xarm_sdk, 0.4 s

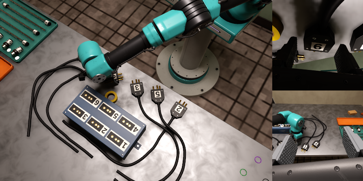R 513 -227 406, 97 13 -22, 17 -96 20, 94. L 729 -21 35, -25 18 -95, -59 -81 0, 77. Camera 969 394 907, -27 -30 -91, -70 71 -3
right.set_servo_cartesian([512.6, -226.6, 405.8, 137.1, -72.5, 51.7])
right.set_gripper_position(850)
left.set_servo_cartesian([729.0, -21.0, 35.2, 179.8, 17.7, -36.3])
left.set_gripper_position(699)

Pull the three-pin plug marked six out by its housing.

right.set_servo_cartesian([512.4, -226.6, 405.8, 137.1, -72.5, 51.7])
left.set_servo_cartesian([729.3, -22.2, 109.1, 180.2, 13.6, -36.2])
left.set_gripper_position(850)
